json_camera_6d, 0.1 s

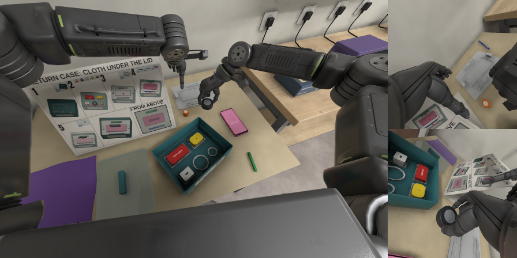R 55 -111 558, 1 53 85, -99 14 -8, 27, tips 13 13 105, 13 68 105, 6 36 54, -8 33 49, -18 33 44. L -49 -194 517, 0 55 84, 12 83 -54, 81, tips 13 10 103, 18 -89 104, 3 -90 105, -11 -90 102, -24 -88 86. Base. Camera 1348, 0 -54 -84
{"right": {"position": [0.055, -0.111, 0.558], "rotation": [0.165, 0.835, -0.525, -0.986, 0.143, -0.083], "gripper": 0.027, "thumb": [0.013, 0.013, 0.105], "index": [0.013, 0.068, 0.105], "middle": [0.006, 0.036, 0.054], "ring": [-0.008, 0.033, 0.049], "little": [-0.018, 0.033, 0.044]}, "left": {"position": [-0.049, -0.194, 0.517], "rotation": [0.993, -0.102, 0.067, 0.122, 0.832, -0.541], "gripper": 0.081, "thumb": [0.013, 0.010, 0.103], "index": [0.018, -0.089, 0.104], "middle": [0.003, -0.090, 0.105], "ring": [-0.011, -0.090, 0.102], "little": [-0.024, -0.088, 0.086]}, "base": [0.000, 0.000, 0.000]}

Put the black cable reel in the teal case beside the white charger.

{"right": {"position": [0.047, -0.061, 0.523], "rotation": [0.268, 0.811, -0.521, -0.964, 0.228, -0.141], "gripper": 0.012, "thumb": [0.015, 0.036, 0.100], "index": [0.016, 0.044, 0.100], "middle": [0.006, 0.037, 0.053], "ring": [-0.008, 0.034, 0.048], "little": [-0.018, 0.034, 0.043]}, "left": {"position": [-0.049, -0.194, 0.517], "rotation": [0.993, -0.102, 0.068, 0.122, 0.832, -0.541], "gripper": 0.081, "thumb": [0.013, 0.010, 0.103], "index": [0.018, -0.089, 0.104], "middle": [0.003, -0.090, 0.105], "ring": [-0.011, -0.090, 0.102], "little": [-0.024, -0.088, 0.086]}, "base": [0.000, 0.000, 0.000]}
